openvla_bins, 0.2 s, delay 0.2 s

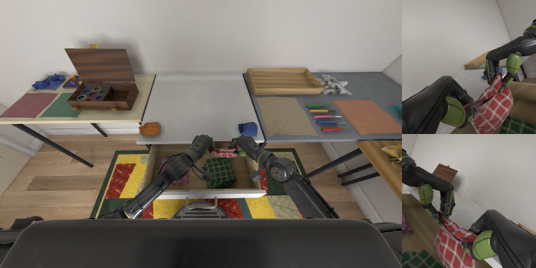R 139 64 620, -44 20 88, -35 -94 4, 0, tips 15 36 124, 20 50 126, 4 49 126, -13 47 122, -27 49 109. L 54 61 617, 44 19 88, -35 94 -3, 0, tips 15 -34 124, 21 -47 125, 4 -47 125, -12 -47 122, -28 -49 109. Base. Head 0 55. Camera 1362, 0 -57 -82

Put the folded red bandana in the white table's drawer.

128 140 135 122 128 124 0 128 128 128 128 128 128 128 128 128 128 128 128 128 128 128 128 139 134 124 127 133 0 128 128 128 128 128 128 128 128 128 128 128 128 128 128 128 128 128 128 128 128
